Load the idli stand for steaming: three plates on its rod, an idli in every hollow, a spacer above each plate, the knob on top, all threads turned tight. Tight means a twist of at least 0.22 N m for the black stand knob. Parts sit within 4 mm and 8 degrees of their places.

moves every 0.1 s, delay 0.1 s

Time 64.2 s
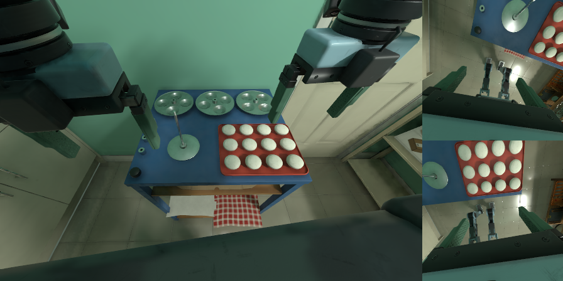C552 R542549300500600500599500514110e616510283 L463546280500600501599500514110e389505264

hold
B503503497
B509509490
B517517482
B524524476
B527527472
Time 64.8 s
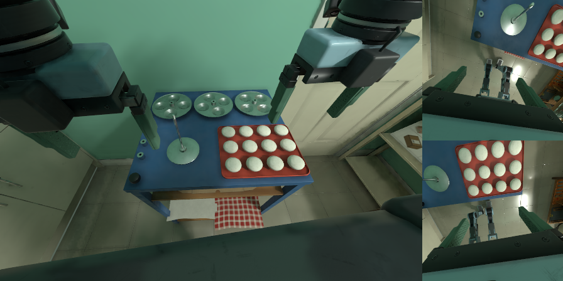C552 R542549300500600500599500514110e616510284 L463546280499600501599500514110e389505264

B527526472
B523523476
B516516484
B507507492
hold
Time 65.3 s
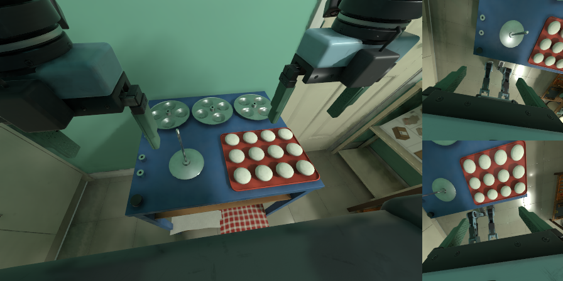C552 R542549300501600500599499514110e617510283 L464546280500600500599500514110e390505264

hold
hold
hold
hold
hold
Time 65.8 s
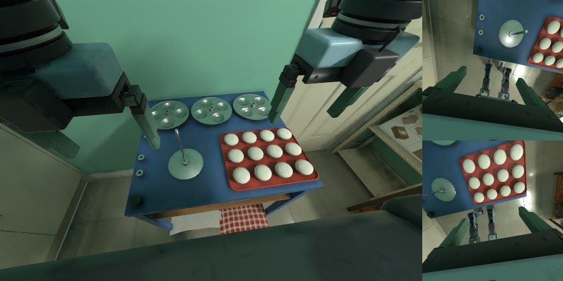C552 R542549300500600500599500514110e616510283 L463546280500600500599500514110e389505264

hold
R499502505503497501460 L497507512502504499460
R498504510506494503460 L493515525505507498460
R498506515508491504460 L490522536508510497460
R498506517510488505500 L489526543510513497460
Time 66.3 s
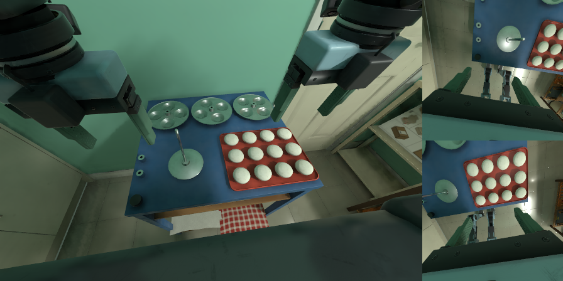C552 R541550304496600508597502523077e618513283 L461552290503600507600497504076e386511265

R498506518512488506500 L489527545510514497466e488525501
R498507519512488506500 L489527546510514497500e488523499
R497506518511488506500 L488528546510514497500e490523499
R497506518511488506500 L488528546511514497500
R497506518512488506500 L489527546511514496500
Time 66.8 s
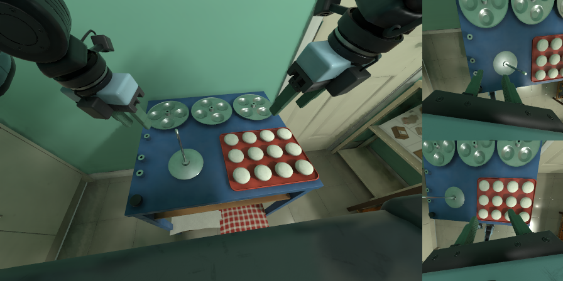C552 R540554314481595526589506546066e623519280 L455567315513596523597493476042e381525265

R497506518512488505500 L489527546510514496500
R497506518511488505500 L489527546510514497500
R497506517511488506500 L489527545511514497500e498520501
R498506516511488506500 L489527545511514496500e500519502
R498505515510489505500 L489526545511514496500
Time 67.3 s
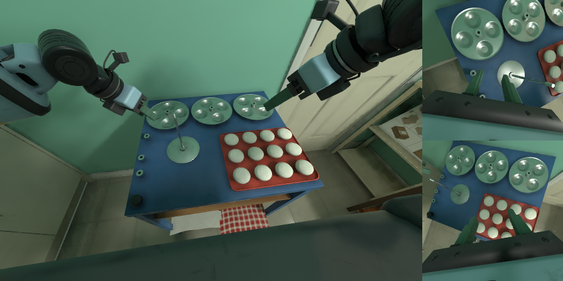C552 R538557323463585538575502566066e629527276 L449582340527590535586493450042e379538266

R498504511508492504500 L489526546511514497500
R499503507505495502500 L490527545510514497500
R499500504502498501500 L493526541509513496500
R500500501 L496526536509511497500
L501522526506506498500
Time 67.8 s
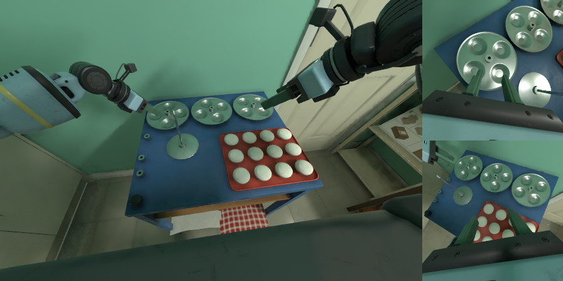C552 R537558327456580541569500573066e631530275 L444596363542581541571499429042e385551272

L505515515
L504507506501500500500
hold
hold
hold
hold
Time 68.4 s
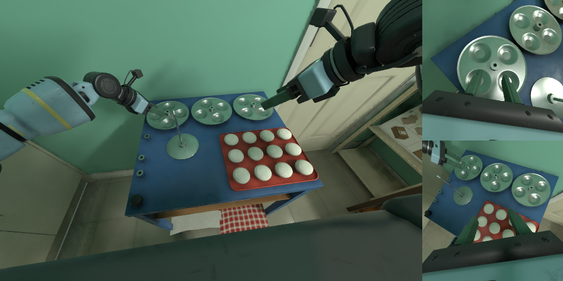C552 R537558327456580541569500573066e631530274 L445601367543580542570500428042e388554274

L506504505
L512508510e513500510
L516513512
L515515512
L511513509
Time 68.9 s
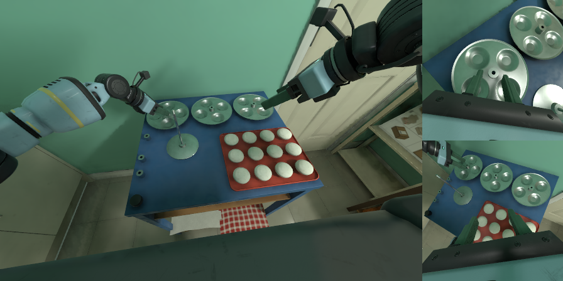C552 R537558327456580541569500572066e631530274 L451605372543580542570500428042e395556279

L506509506
L502505503
hold
hold
L500503500500500500460
L500503500500500500460
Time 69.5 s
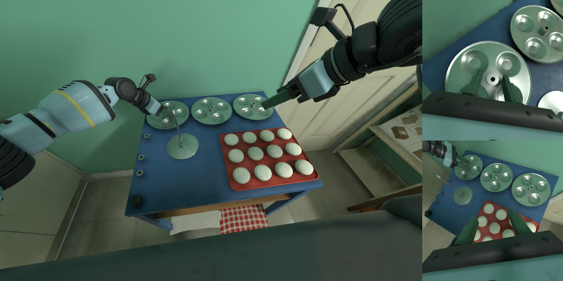C552 R537558327456580542569500573066e631530275 L453607374544579542570500428042e398557280

L500503500500500501460
R500500501 L500503500500500501471
hold
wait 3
L500490499
L501477498
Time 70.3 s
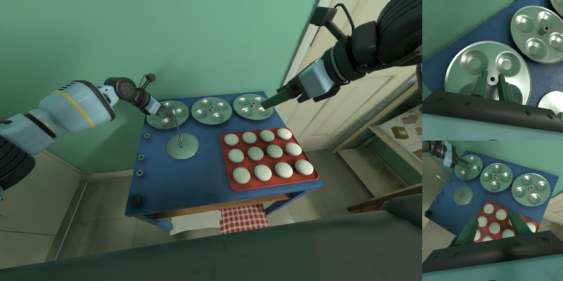C552 R537558327456580541569500572066e631530275 L453607374544579542570500428023e397557280

L502462492500500500500
L503457481e483477493
L504456474e479475489
L506460470e479479486
L507461469e481480486
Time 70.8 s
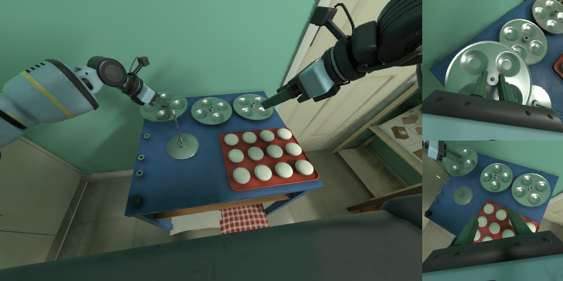C552 R537558327456580541569500573066e631530274 L454587365543580542570500429023e388545275

L507460469e484480487
L506461468e485481486
L507461467e487482487
L509464466e489482488
L513469464e490482489
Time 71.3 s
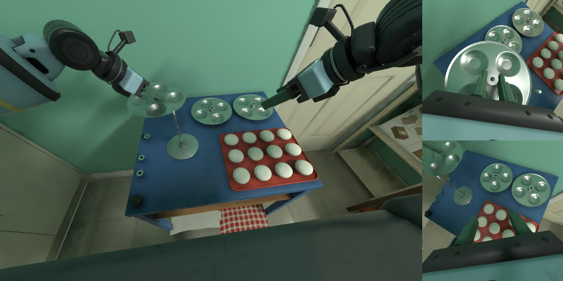C552 R537558327456580541569500573066e631530274 L458566347543580543570501429023e381535268

L519474460
L521482458500500499500
L524489458
L526495459
L526499461e503490501
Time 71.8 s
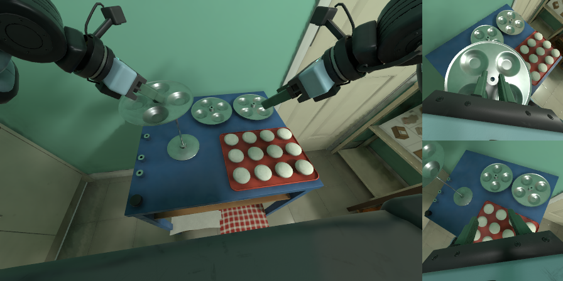C552 R537558327456580541569500573066e631530274 L469556325543579543570501429023e379529265

L524501465e506489503
L515506477
L507511489
L502508497
hold
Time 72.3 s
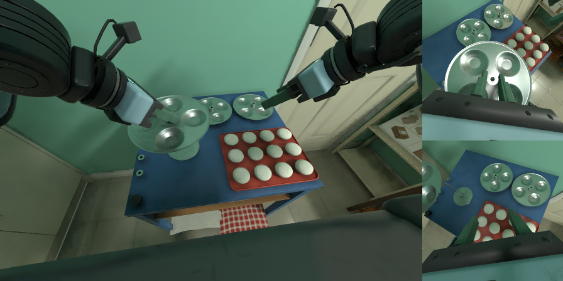C552 R537558327456580541569500573066e631530274 L477559312543580542570500429023e380527266

hold
hold
hold
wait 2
L497500511
L495500524
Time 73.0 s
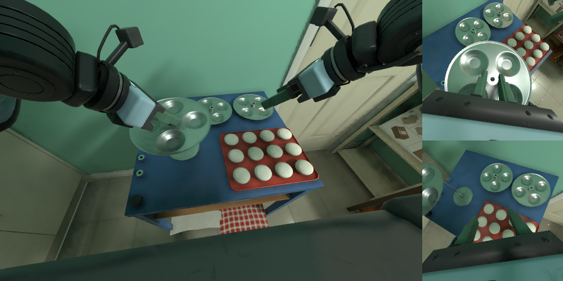C552 R537558327456580542569500573066e631530275 L477560314543580543570500429023e381528266

L495500531
L494500532
L495500527
L496499520e505499504
Re501496498 L498499511
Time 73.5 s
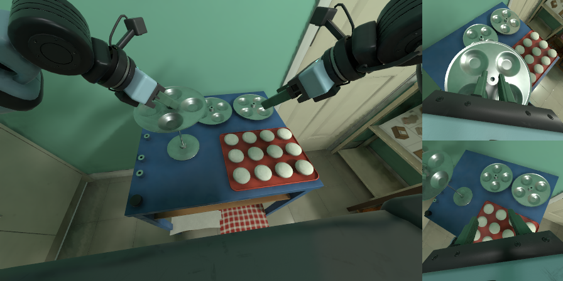C552 R537558327456580541569500572066e631530274 L474560329543580542570500428023e383529269

hold
hold
hold
hold
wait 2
L500505499
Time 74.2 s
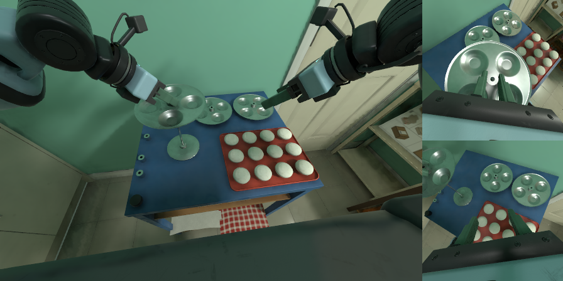C552 R537558327456580541569500573066e631529274 L474560329543580542570500428023e384529269

L501510499
L501512500
L500511500
L500511499
L500510499
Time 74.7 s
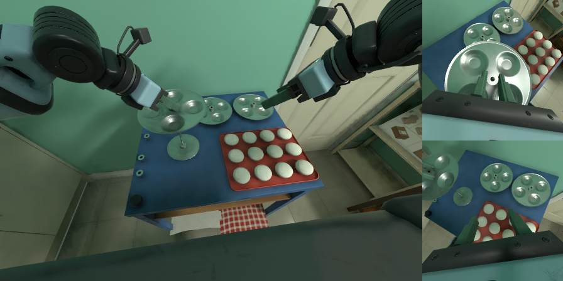C552 R537558327456580541569500572066e631529274 L474565329543580542570500429023e383532270

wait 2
L500505500
hold
L500504500
L500501500
L500497500
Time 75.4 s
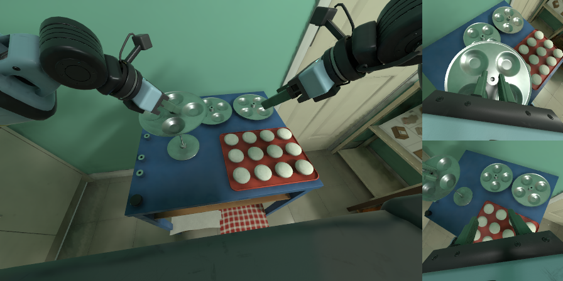C552 R537558327456580541569500573066e631529274 L474566330544579543570500428023e383533270

hold
L500498501
L500503500
L500506500
L500504500
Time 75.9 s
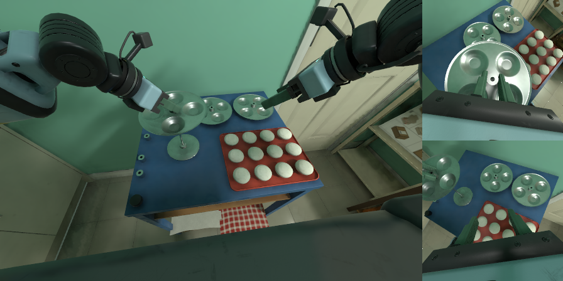C552 R537558327456580541569500572066e631529274 L474567330543580542570500428023e383533270

L500501500
hold
hold
L500510499
L500522499
L500529500500501500500e497512499
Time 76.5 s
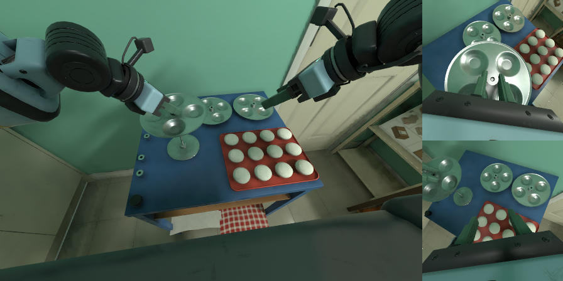C552 R537558327456580541569500573066e631529274 L475571329543580542570500428023e383536270

L499533500e499514500
L499533499e498515499
L500533499e500516500
L500534499e500516500
L500534499
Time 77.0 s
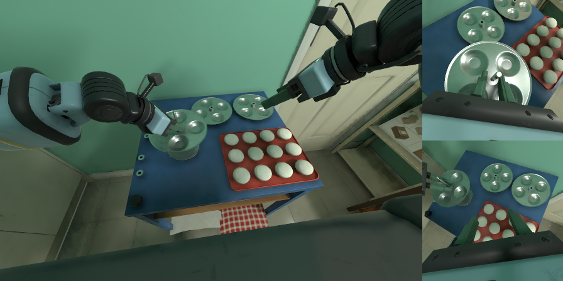C552 R537558327456580542569500573066e631529274 L475589330544580542569500428023e382545270

L500530499499501500500
L500526499
L499520499
L500513498
L500505498
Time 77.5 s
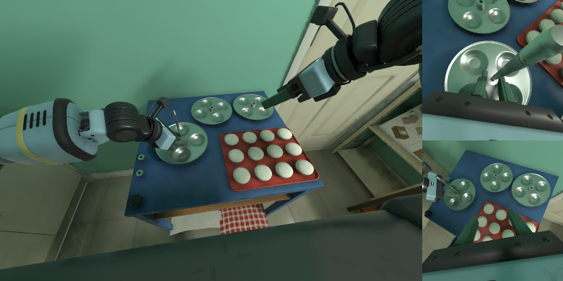C552 R537558327456580541569500572066e631529274 L474603330544580542569500427023e383551270

L500502499500500500519
hold
hold
hold
hold
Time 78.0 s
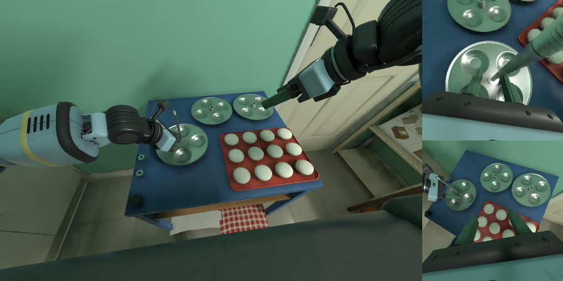C552 R537558327456580541569500573066e631529274 L474604330544579542569500427042e383552270

hold
R496507502498499497500 L495492494
R491516503495498494500 L487483489
R486523505492498491500 L473478492500499500500
R484528506490497489500 L461480494500498500500e474485472
R482530506489497488500 L454486498500497500500e476487470
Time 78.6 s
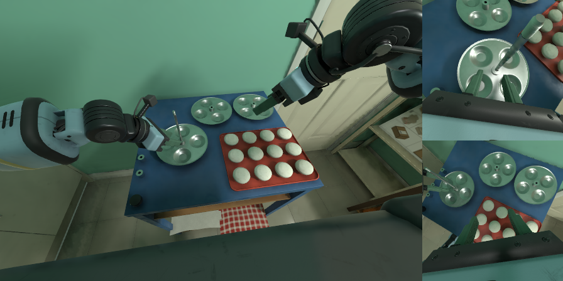C552 R532567329466589531566499575066e623528284 L463596326543579542570500429042e374547261

R483530506489497487500 L451491502500496500500
R483530507490497487500 L449494503499496500500
R483529506490497488500 L449494503499496500500
R484529506490497488500 L450494503500496501500
R485529506490497488500 L450495503500496501500
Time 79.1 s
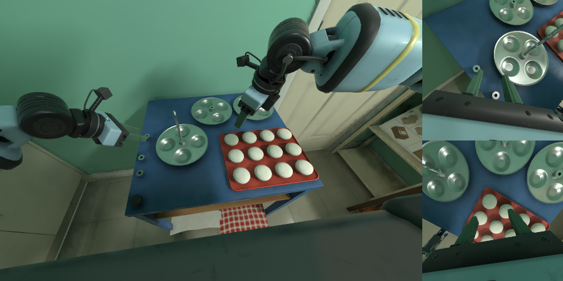C552 R522584332488599510561499579066e602529299 L436592327540580545575500434042e364545244

R487530505491498490500 L449494503500496500500e488495472
R490529504493499492500e473509512 L450494503500496500500
R495523502497499495500e483506507 L453494503500496500500
R498516501e493505503 L457494503500497500500
R499509500 L468497501500497500500
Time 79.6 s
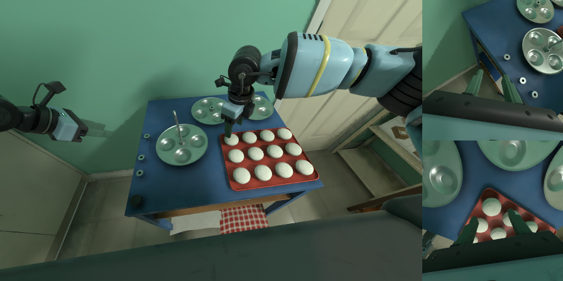C552 R518598334500600500559500581066e590533305 L409588329537580548579500439042e359543231

L480498501
R500500500 L490499501
hold
hold
hold
R500509500
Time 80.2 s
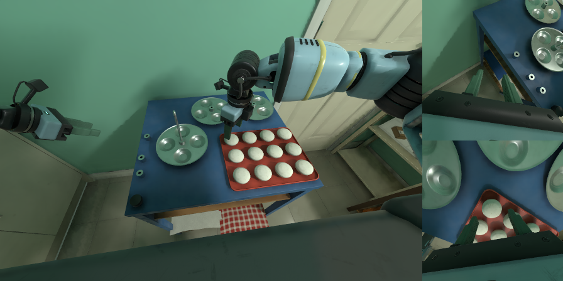C552 R518598334500600500559500581066e590534305 L404588329536580549580500441042e358543229

R500518499 L500500500
R500523499
R499523500
R500519499
R500513500
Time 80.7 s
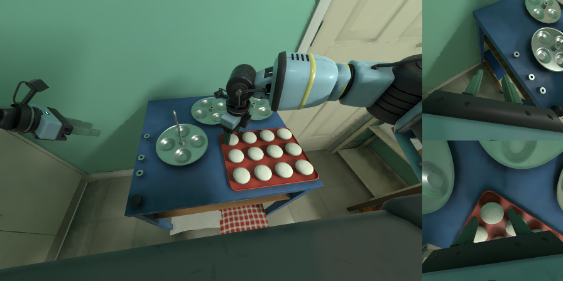C552 R518608333500600500559500581066e589539306 L404588329536580549580500441042e358543229

R500507500
R500502500
hold
R500500500500500500483
hold
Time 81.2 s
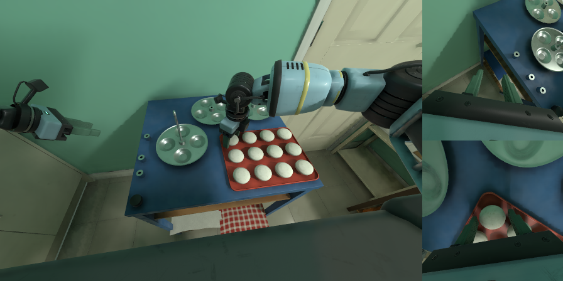C552 R518611333500600500559500581065e589540306 L404588329536580549580500441042e358543229

hold
R500500500500500500493
hold
hold
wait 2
R500487500500500500508
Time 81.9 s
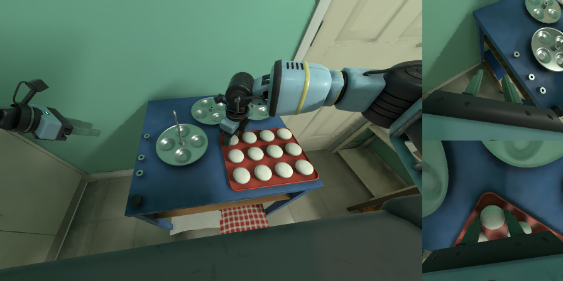C552 R518611333500600500559500581050e589540306 L404588329536580549580500441042e358543229

R497473501
R485467505
R470468509e472484506
R459474512e458486508
R454480515e454491506
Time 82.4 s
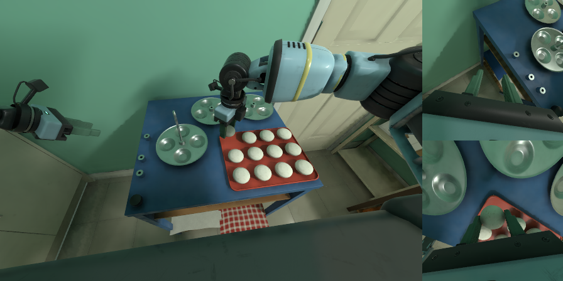C552 R509597336500600500559500581051e578533308 L404588329536580549580500441042e358543229

R454484515e451496504
R454483515e448496501
R453483514e446497497
R452484513e444498492
R452489505e445498488
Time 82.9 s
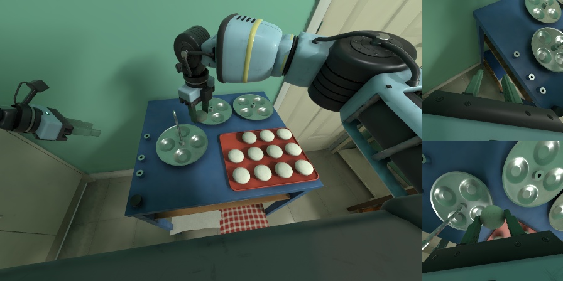C552 R483587344500600500559500581051e548531307 L404588329536580549580500441042e358543229

R453495493
R461504478
R469513466
R477519463
R482521466
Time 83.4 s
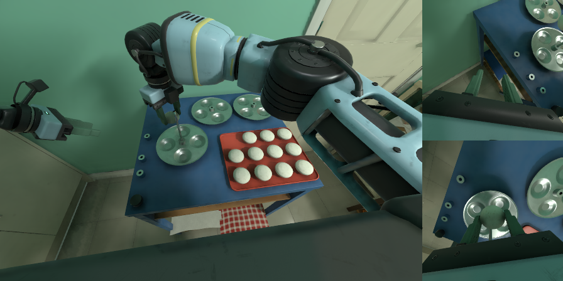C552 R461589333500600501559499581051e532533303 L404588329536580549580500441042e358543229

R490520479
R496517491
R500510498499500500506
hold
R500500500
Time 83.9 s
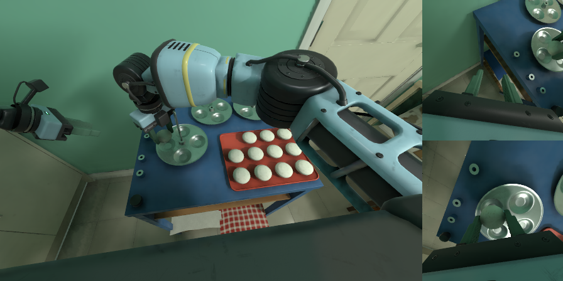C552 R458597325500600500559500581051e532536303 L404588329536580549580500441042e358543229

hold
hold
R499511499
R499522497
R500523498
R500518500501500500516
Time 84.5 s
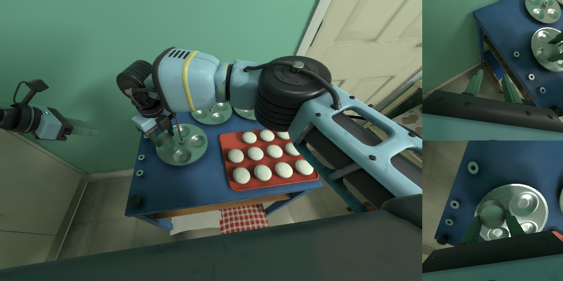C552 R457603325500600500559500581050e531540303 L404588329536580549580500441042e358543229

R500510500
hold
hold
hold
hold
R500486500
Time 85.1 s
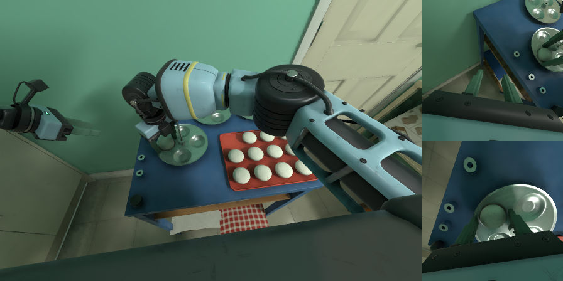C552 R457607325500600500559500581066e531541303 L404588329536580549580500441042e358543229

R499473497
R495468483
R495471469
R511480466e520480505
R531491470
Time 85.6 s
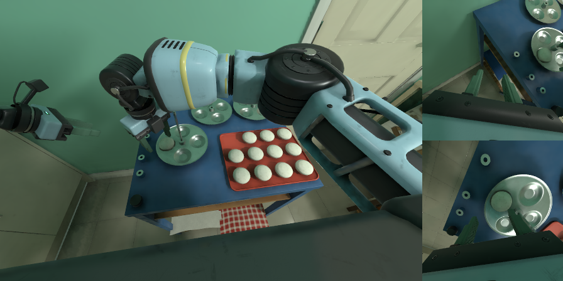C552 R459593314500600501559499581066e536532304 L404588329536579549580500441042e359543229

R544498478499500501500
R550500486
R552500494
R554500501
R554501507e552498500
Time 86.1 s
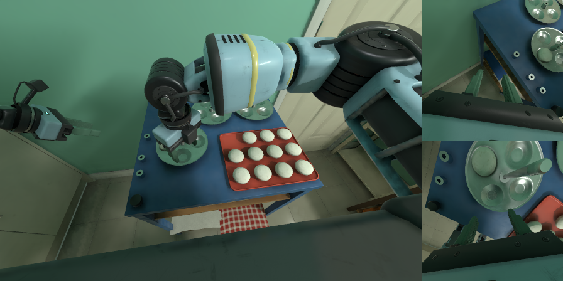C552 R485592308499600501559500581066e563529308 L404588329536579549580500441042e358543229

R553501511e550498496
R553501512e549500493
R552502511e550503490
R548504510e544502488
R543509508
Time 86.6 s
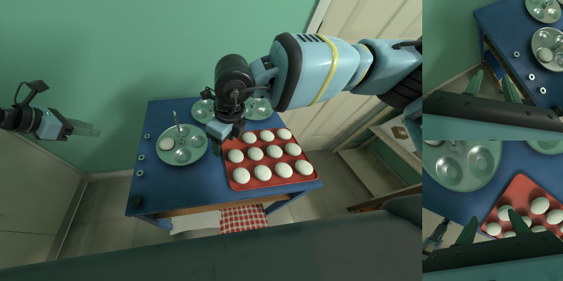C552 R513593314499600500559500581066e590529304 L404588329536580549580500441042e358543229

R527514505
R511516502
R502511501
hold
hold
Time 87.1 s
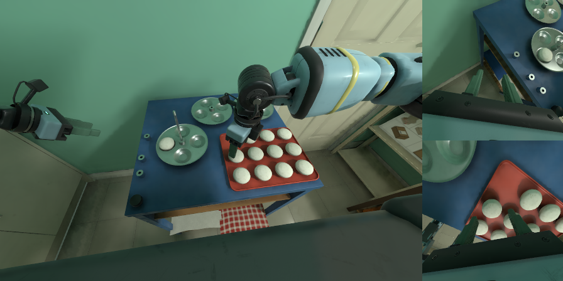C552 R521598315499600500559500581066e597532302 L404588329536580549580500441042e358543229

hold
hold
R499508499
R499517499
R500523498
R500523499
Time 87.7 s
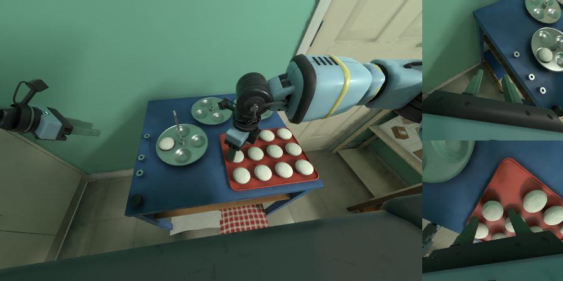C552 R520605315499600500559500581066e596536303 L404588329536580549580500441042e358543229

R500519499
R500512500
R500506500
hold
R500500500500500499500
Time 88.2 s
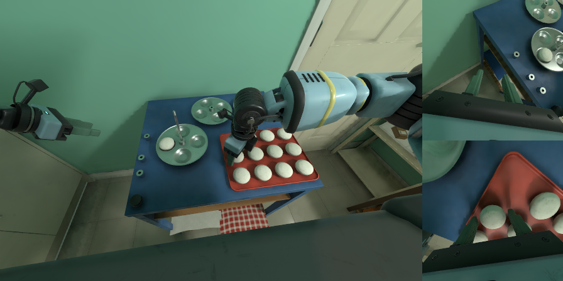C552 R520611315499600500559500581066e596539303 L404588329536580549580500441042e358543229

R500500500500500499482
hold
hold
hold
hold
hold
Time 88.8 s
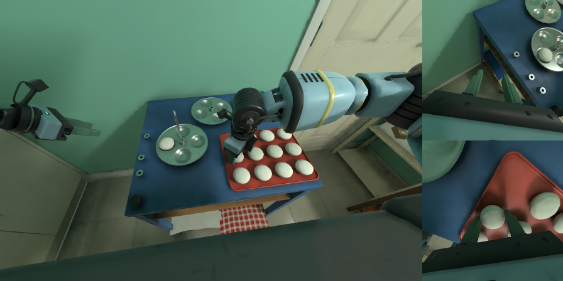C552 R520611315500600500559500581051e595539303 L404588329536580549580500441042e358543229

R500486501500500500497
R497472503e500483499
R485468513e486483504
R472473524500500500500e471487509
R464481531e461492511
